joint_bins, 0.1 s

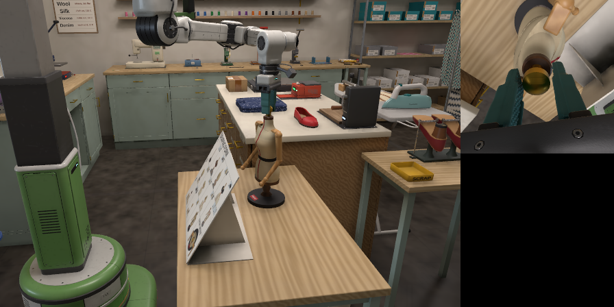R joints -47 86 95 117 -84 -87 149, 694 -73 355, 0 0 -100, -63 -77 0, 35. Torso joints 567. Base. Camera 388 -1273 654, 13 93 -35, 99 -14 -1

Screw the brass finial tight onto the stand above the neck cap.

128 125 126 128 129 124 82 94 128 128 128 128
